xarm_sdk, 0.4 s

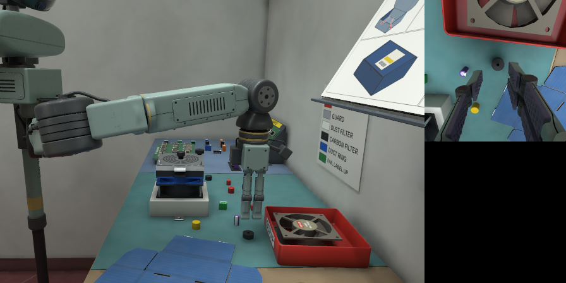R 725 -199 76, -1 0 -100, 4 -100 0, 38. Base. Camera 592 -880 366, 7 98 -21, 100 -6 3
arm.set_servo_cartesian([725.1, -198.8, 75.5, -179.7, 0.4, 2.2])
arm.set_gripper_position(271)
base.move(0.0, 0.0, 0.0)

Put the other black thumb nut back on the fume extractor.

arm.set_servo_cartesian([727.4, -202.4, 66.1, -180.0, 0.0, 4.5])
